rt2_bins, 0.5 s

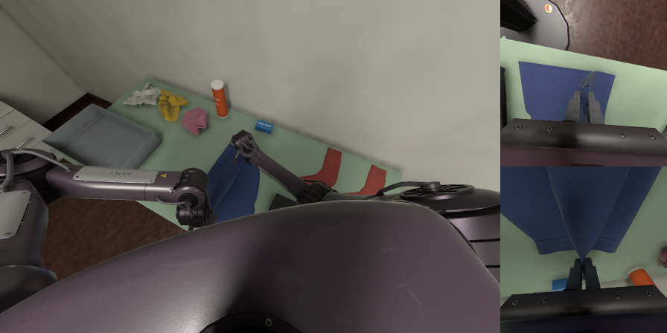R 612 -115 86, 47 -13 -87, 51 85 15, 5. L 267 125 179, 10 15 -98, 57 80 18, 10. Base. Head -15 62. Camera 118 -17 806, 45 -12 -88, -26 -97 0

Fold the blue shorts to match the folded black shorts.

0 126 126 127 130 126 128 255 124 123 122 128 128 127 241 128 128 128 128 128
